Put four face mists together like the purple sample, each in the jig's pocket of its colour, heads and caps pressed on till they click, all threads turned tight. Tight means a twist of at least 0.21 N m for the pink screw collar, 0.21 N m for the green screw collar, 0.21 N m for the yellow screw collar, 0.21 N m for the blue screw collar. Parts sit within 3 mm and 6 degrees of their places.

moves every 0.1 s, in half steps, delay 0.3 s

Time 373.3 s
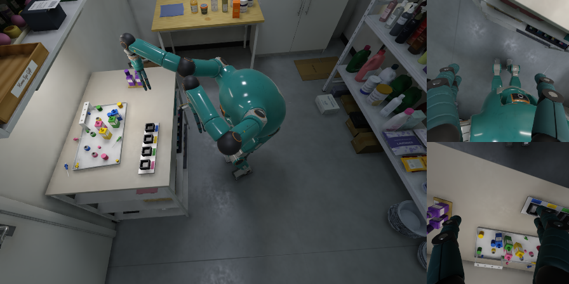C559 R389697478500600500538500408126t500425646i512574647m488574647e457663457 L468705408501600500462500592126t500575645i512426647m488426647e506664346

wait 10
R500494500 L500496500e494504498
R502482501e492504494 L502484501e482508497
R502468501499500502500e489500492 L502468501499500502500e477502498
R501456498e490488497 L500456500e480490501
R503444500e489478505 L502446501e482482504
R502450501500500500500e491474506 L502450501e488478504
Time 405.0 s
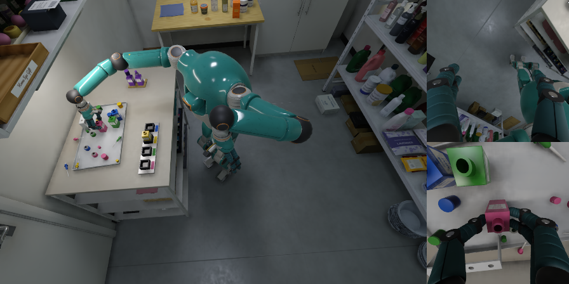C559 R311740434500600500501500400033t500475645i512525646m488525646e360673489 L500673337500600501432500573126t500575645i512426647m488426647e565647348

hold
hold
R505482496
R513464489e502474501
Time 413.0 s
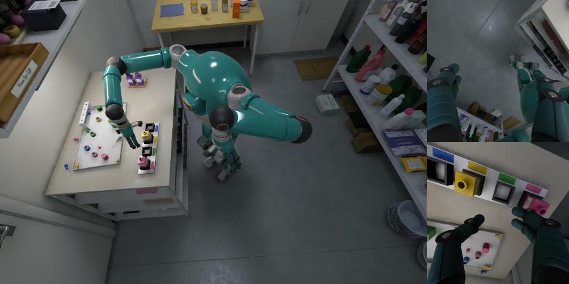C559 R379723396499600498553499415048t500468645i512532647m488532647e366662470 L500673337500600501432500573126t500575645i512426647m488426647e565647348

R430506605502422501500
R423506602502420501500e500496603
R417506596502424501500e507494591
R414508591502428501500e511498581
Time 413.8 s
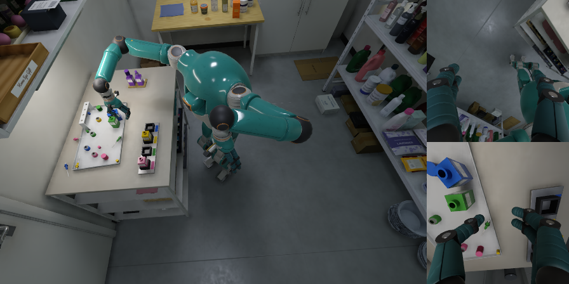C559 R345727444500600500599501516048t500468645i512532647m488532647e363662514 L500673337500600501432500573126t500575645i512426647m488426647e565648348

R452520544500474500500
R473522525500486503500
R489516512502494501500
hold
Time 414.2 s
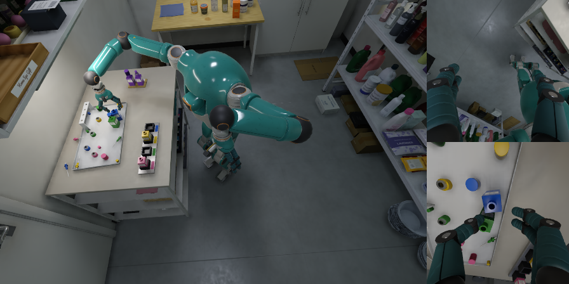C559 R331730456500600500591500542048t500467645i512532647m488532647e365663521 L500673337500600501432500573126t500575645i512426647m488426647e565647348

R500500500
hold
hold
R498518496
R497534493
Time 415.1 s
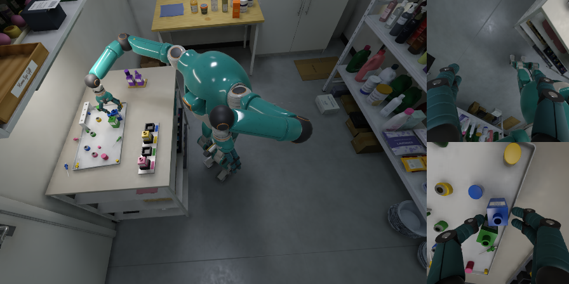C559 R330737456500600500590500543048t500467645i512532647m488532647e364666520 L500673337500600501432500573126t500575645i512426647m488426647e565647348

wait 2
Rt500505500i500495500m500495500
hold
Rt500505500i500495500m500495500
Rt500505500i500495500m500495500
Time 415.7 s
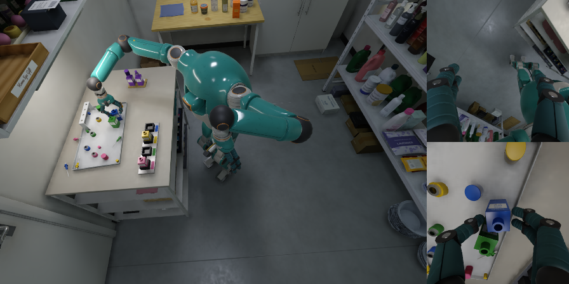C559 R330740456500600500590500543046t500468645i512531647m488531647e364667520 L500673337500600501432500573126t500575645i512426647m488426647e565647348

Rt500505500i500495500m500495500
Rt500499500i500499500m500498500
Rt500505499i500497499m500497499
Rt500510497i500493498m500493498
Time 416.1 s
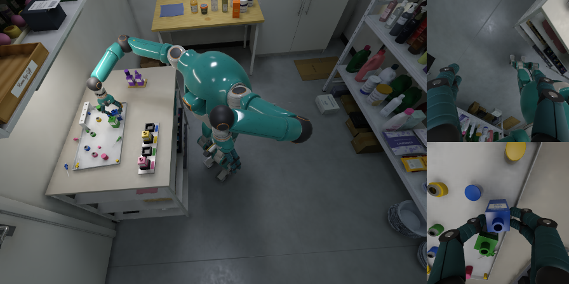C559 R330740456500600500590500543036t500473646i512526647m488525647e364667520 L500673337500600501432500573126t500575645i512426647m488426647e565647348

Rt500515495i500490497m500491497
Rm500491497
Rt500513496i500489497m500490497
Rm500489497
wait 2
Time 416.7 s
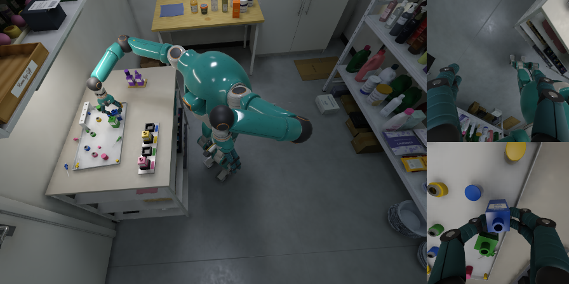C559 R330740456500600500590500543033t500475645i512525646m488525646e364667520 L500673337500600501432500573126t500575645i512426647m488426647e565647348

R500474500
R500446500
R501416498
R507404497500494500500
R517412493500484500500
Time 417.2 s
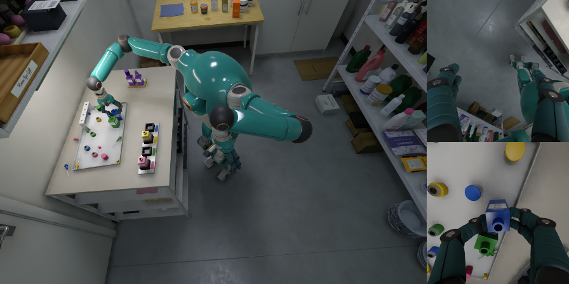C559 R330734456500600500590500543033t500475645i512525646m488525646e365665521 L500673337500600501432500573126t500575645i512426647m488426647e565647348

R535436485500474500500
R558470473500462500500e504480501
R580498463500452500500
R601518454501440498500
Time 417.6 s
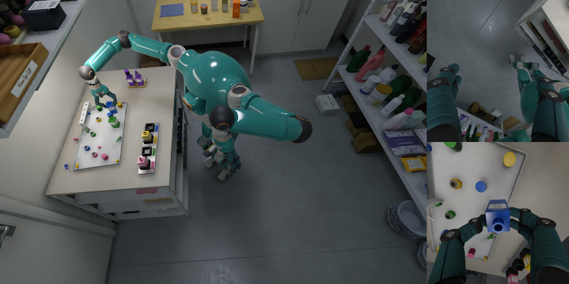C559 R333718455500600500587501550033t500475645i512525646m488525646e366660522 L500673337500600501432500573126t500575645i512426647m488426647e565647348

R616528450500428500500
R623534448500422500500
R623534448498422499500
R614530451500432497500e484514442
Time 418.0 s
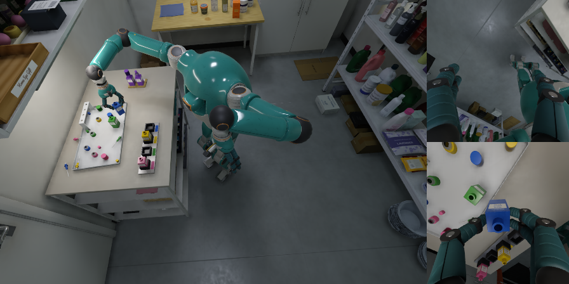C559 R351718446499600500560500580033t500475645i512525646m488525646e365659519 L500673337500600501432500573126t500575645i512426647m488426647e565648348

R600526456501444498500e486512436
R579520465500462500500
R553514477498478499500
R527506490498490499500
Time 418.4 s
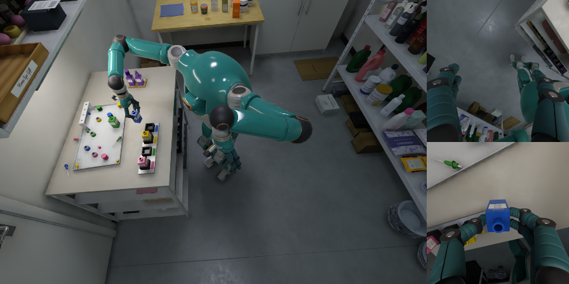C559 R377725435499600500509500600033t500475645i512525646m488525646e362663506 L500673337500600501432500573126t500575645i512426647m488426647e565648348

hold
R500500500501500498500
hold
hold
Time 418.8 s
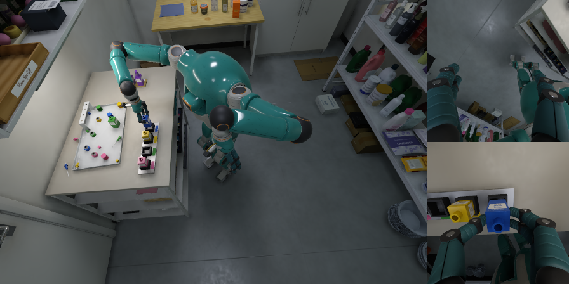C559 R387728431499600499494501600033t500475645i512525646m488525646e361664501 L500673337500600501432500573126t500575645i512426647m488426647e565647348

R499502502
R497504500
R498506499502500501500
R498508499
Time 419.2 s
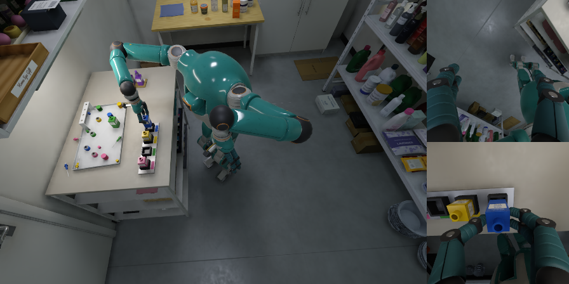C559 R387728431500600500494500600033t500475645i512525646m488525646e361664501 L500673337500600501432500573126t500575645i512426647m488426647e565647348

R498508499
R500506500
R503504500
R503504500
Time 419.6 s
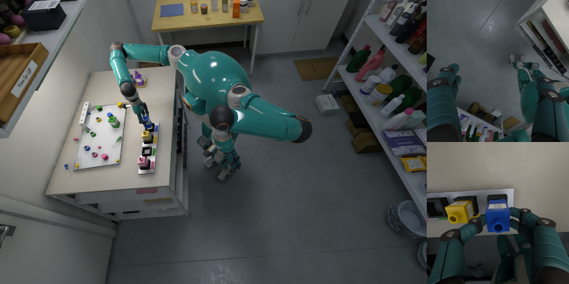C559 R386729431500600501494499600033t500475645i512525646m488525646e361665500 L500673337500600501432500573126t500575645i512426647m488426647e565647348

R502506501
R502506501
R500508500
R500510500
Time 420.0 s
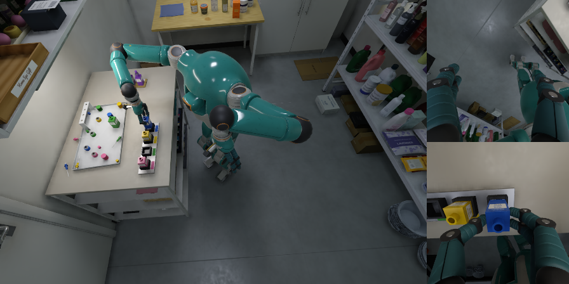C559 R387730431499600501494499600033t500475645i512525646m488525646e361666500 L500673337500600501432500573126t500575645i512426647m488426647e565647348

R500510500
R500510500
R500510500
R500510500
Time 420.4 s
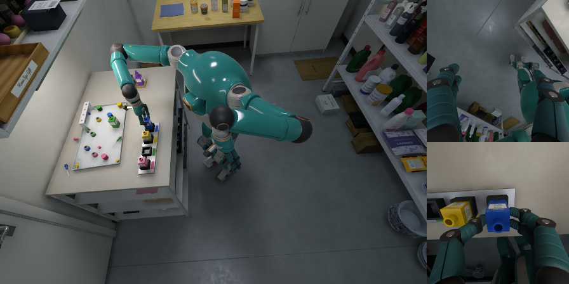C559 R387732431500600501494499600033t500475645i512525646m488525646e361667500 L500673337500600501432500573126t500575645i512426647m488426647e565647348

R500512500
R500512500
R500510500
R500510500
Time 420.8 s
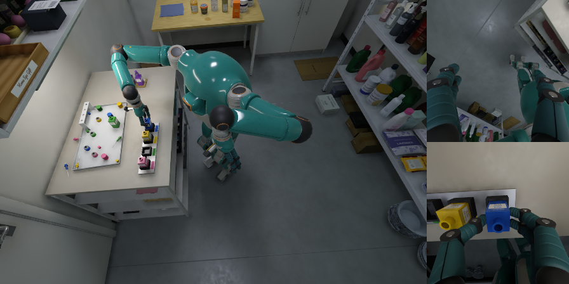C559 R387735431499600501494499600033t500475645i512525646m488525646e360668500 L500673337500600501432500573126t500575645i512426647m488426647e565647348

R500512500
R500510500
R500500500
hold
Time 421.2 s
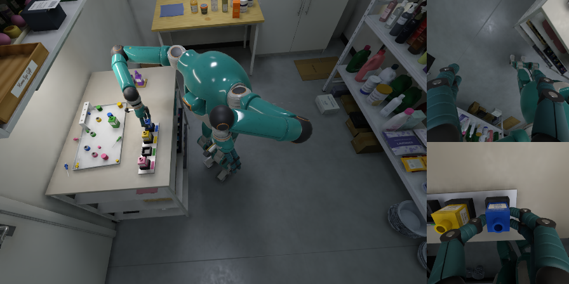C559 R387737431500600501494499600033t500475645i512525646m488525646e360670499 L500673337500600501432500573126t500575645i512426647m488426647e565647348

R500500500
hold
hold
hold
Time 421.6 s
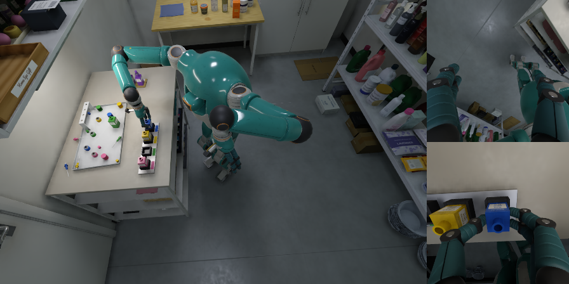C559 R387737431499600501494499600033t500475645i512525646m488525646e360670499 L500673337500600501432500573126t500575645i512426647m488426647e565647348

Rt500510497i500492498m500492498
Rt500504499i500497499m500497499
R500502500t500499500i500501500m500501500
Rt500498500i500502500m500502500
Rt500497500i500503500m500503500
Rt500496500i500504500m500504500
Rt500495500i500504500m500504500
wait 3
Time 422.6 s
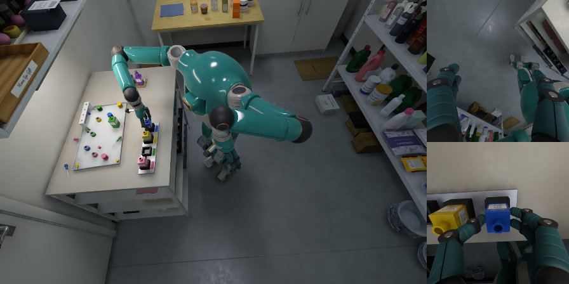C559 R387738431500600501494499600042t500471645i512529646m488529646e360670499 L500673337500600501432500573126t500575645i512426647m488426647e565647348

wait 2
R496478502t500499500i500501500m500501500
R488456504500502500500
R469450505500518500500
R450456509500536500500
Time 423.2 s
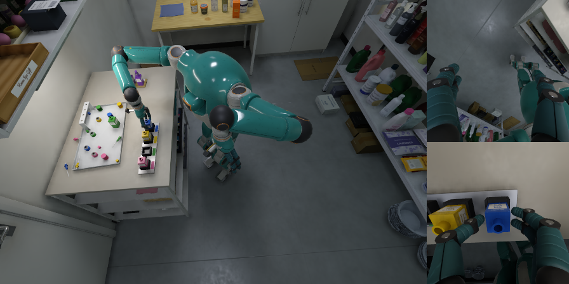C559 R387736431499600501494499600047t500467645i512531646m488531646e360669500 L500673337500600501432500573126t500575645i512426647m488426647e565648348

R425468513500558500500
R407482517500574500500
R401492518500584500500
R401492518500590500500e505490521
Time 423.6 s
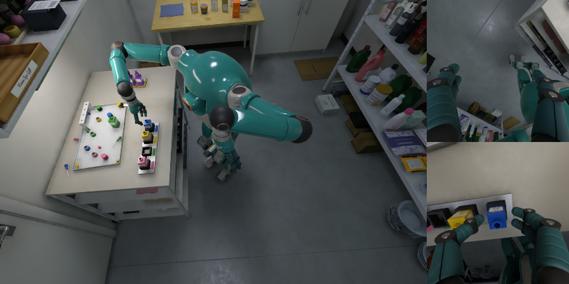C559 R376726433499600500520500598048t500467645i512532646m488532646e361664506 L500673337500600501432500573126t500575645i512426647m488426647e565647348

R404492518500588500500e504490512
R404492518502588501500e503496507
R403496519502586501500
R404500518499580502500
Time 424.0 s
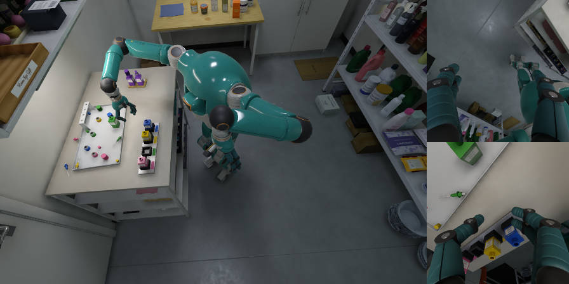C559 R357725437500600500570499571048t500467645i512532646m488532646e362663511 L500673337500600501432500573126t500575645i512426647m488426647e565648348

R417514517500564500500
R436522511500546503500
R461534507500526503500
R483538503
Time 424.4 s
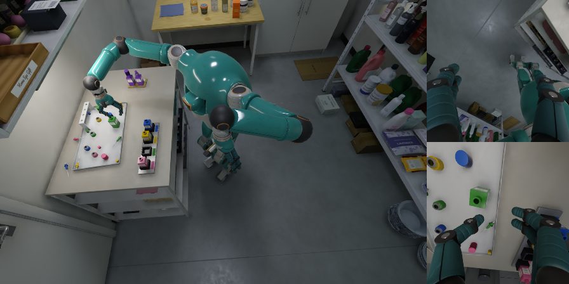C559 R335725441501600500599499513048t500467645i512532646m488532646e362664510 L500673337500600501432500573126t500575645i512426647m488426647e565647348

R494524501
hold
R500500500500500500500
hold
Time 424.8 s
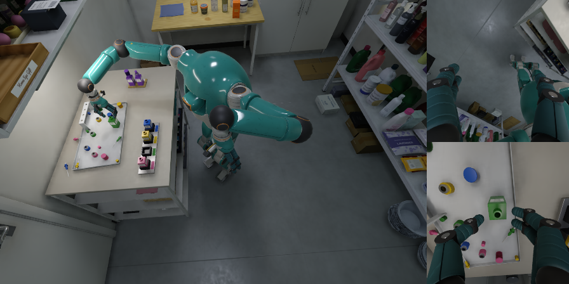C559 R329732442500600500600500501048t500467645i512532646m488532646e361667508 L500673337500600501432500573126t500575645i512426647m488426647e565647348

hold
R502516501
R503532500
R503538500e498508499
R500532500
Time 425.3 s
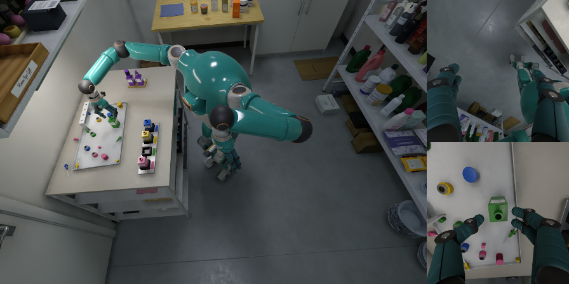C559 R329732442500600500600500501048t500467645i512532646m488532646e361668508 L500673337500600501432500573126t500575645i512426647m488426647e565647348

R500518500
R500506500
hold
hold
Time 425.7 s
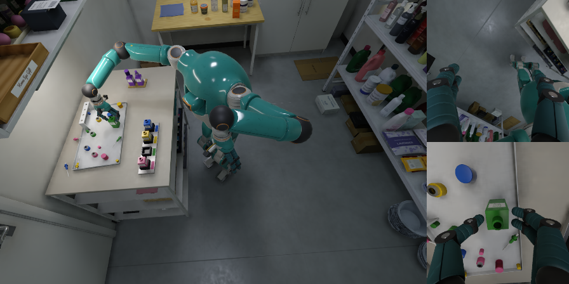C559 R329739442500600500600500501048t500467645i512532646m488532646e361670508 L500673337500600501432500573126t500575645i512426647m488426647e565648348

Rt500504500i500496500m500496500
Ri500495500
Rt500504500m500496500
Rt500504500i500495500m500496500
Rt500504500i500495500m500496500
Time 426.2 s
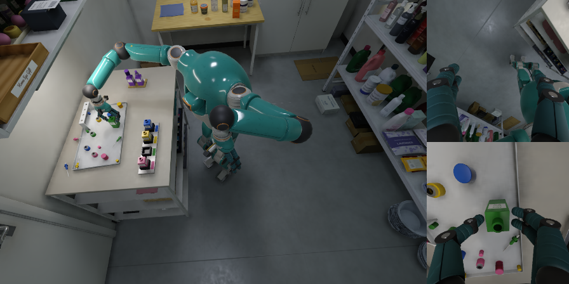C559 R329740442500600500600500501043t500469645i512529646m488529646e361670508 L500673337500600501432500573126t500575645i512426647m488426647e565648348

Rt500504500m500496500
Rt500499500i500501500m500496500
Rt500503499i500498499m500498499
Rt500508498i500494499m500495499
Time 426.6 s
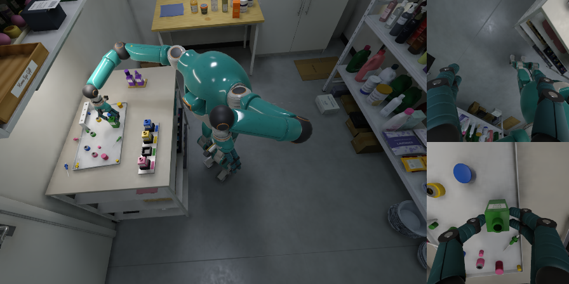C559 R329740442500600500600500501036t500473645i512525647m488526646e361670508 L500673337500600501432500573126t500575645i512426647m488426647e565648348

Rt500514496i500490498m500492498
Rm500491498
Rt500513496i500490497m500490497
hold
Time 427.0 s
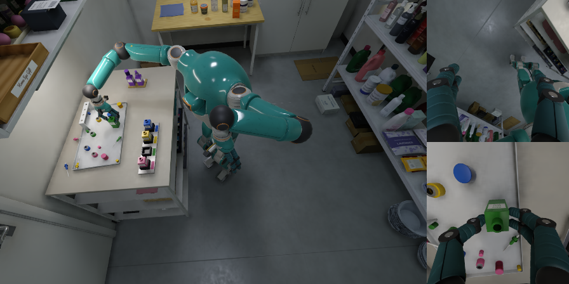C559 R329740442500600500600500501034t500474645i512524646m488525646e361670508 L500673337500600501432500573126t500575645i512426647m488426647e565648348

hold
R505480493m500491498
R510460483
R525456459500498500500
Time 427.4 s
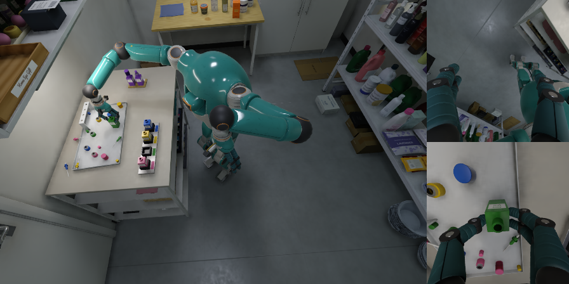C559 R329740442500600500600500501033t500474645i512524646m488524646e361670508 L500673337500600501432500573126t500575645i512426647m488426647e565648348

R543466432
R558476408500498500500
R567482395500498500500e499494418
R578486393500498500500e504494412
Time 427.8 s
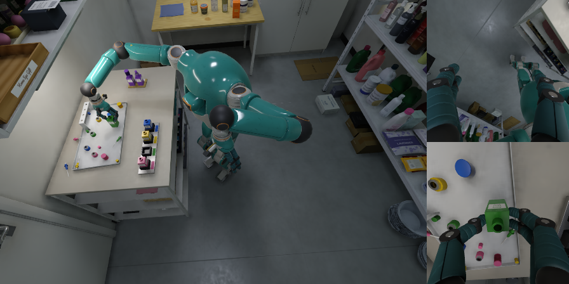C559 R335732433500600500600500502033t500474645i512524646m488524646e361668502 L500673337500600501432500573126t500575645i512426647m488426647e565648348

R586486399500498500500e509496415
R595488411500496500500e511498422
R606486420e515494427
R612486432498498499500e517494434
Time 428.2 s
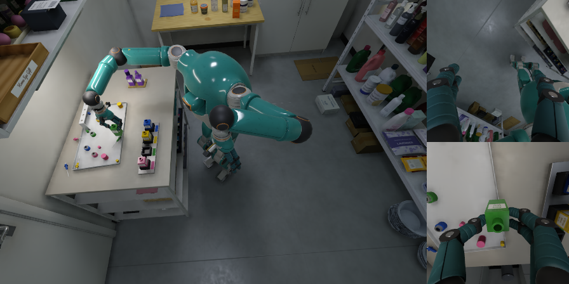C559 R351728411500600501600500503033t500474645i512524646m488524646e361667484 L500673337500600501432500573126t500575645i512426647m488426647e565647348

R615486442498498499500e520494438
R605492452500498500500e521496439
R589500460e521498446
R561510472
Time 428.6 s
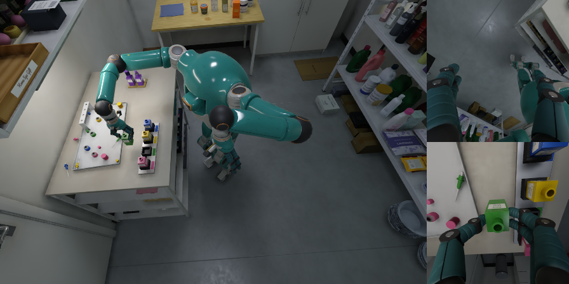C559 R372726397500600500600500505033t500474645i512524646m488524646e365666469 L500673337500600501432500573126t500575645i512426647m488426647e565647348

R535516485
R513514495500498497500
R504504498
hold
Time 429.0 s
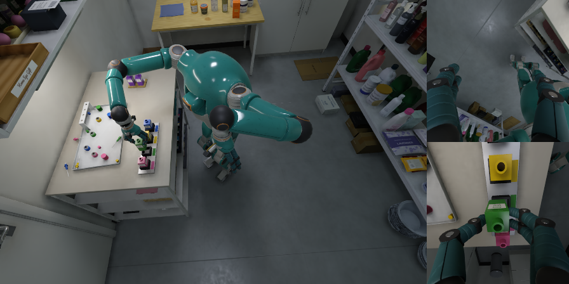C559 R390727389499600500600501506033t500474645i512524646m488524646e369666460 L500673337500600501432500573126t500575645i512426647m488426647e565647348

hold
hold
R499502502
R499504502500502500500
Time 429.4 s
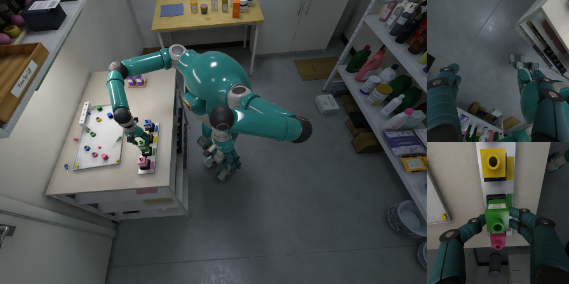C559 R390728389500600500600500507033t500474645i512524646m488524646e369667460 L500673337500600501432500573126t500575645i512426647m488426647e565647348

R497506500
R498506499
R500506500
R500506500
R500504500
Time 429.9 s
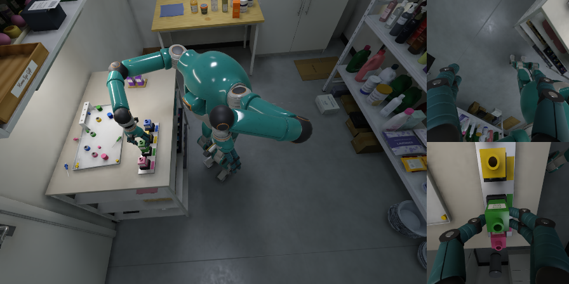C559 R390729389500600500600500506033t500474645i512524646m488524646e369668460 L500673337500600501432500573126t500575645i512426647m488426647e565647348

R501504498500502500500
R501506498
R500508500
R500508500
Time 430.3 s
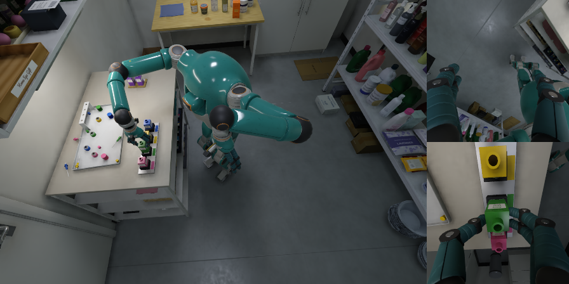C559 R390730389500600500600500506033t500474645i512524646m488524646e369668460 L500673337500600501432500573126t500575645i512426647m488426647e565647348

R500510500
R500510500
R500510500
R500510500
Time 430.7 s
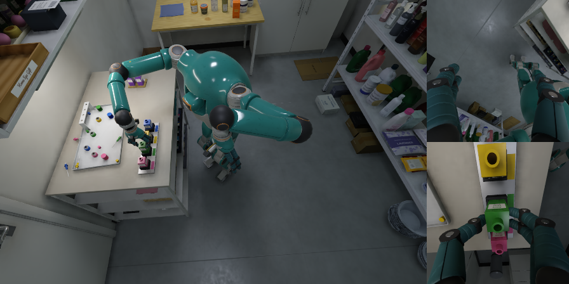C559 R390732389500600500600500505033t500474645i512524646m488524646e369669460 L500673337500600501432500573126t500575645i512426647m488426647e565647348

R500512500
R500510500
R500510500
R500512500
